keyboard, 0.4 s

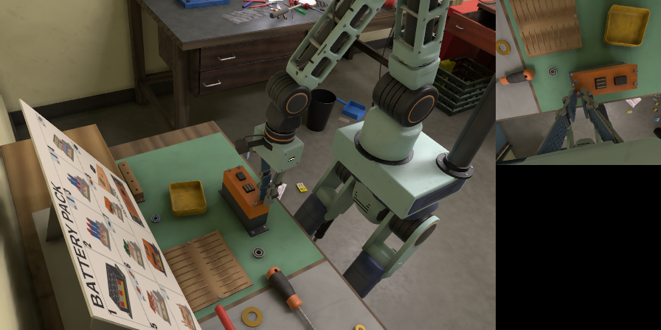R 117 683 655, -1 100 1, -58 -1 81, 13. Base. Camera 795, 7 67 74, 99 -11 0

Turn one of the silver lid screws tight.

> r11 q10
